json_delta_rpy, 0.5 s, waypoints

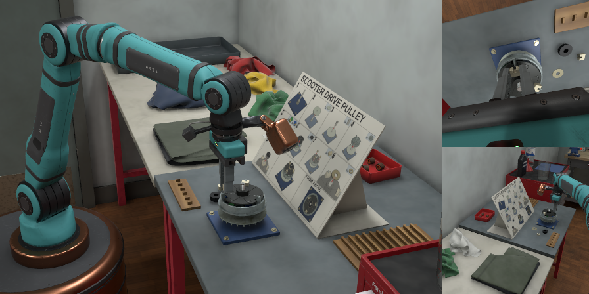R 733 -383 120, -1 0 -100, -49 87 0, 17. Base. Camera 942 -1606 786, -16 89 -42, 98 17 -1

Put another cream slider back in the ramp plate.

{"arm": {"position": {"x": -1.2, "y": 0.2, "z": -6.9}, "rotation": {"roll": 0.0, "pitch": -0.1, "yaw": -0.1}, "grip": 0.00}, "base": {"forward": -0.2, "left": -0.8, "turn_left": 0.0}}
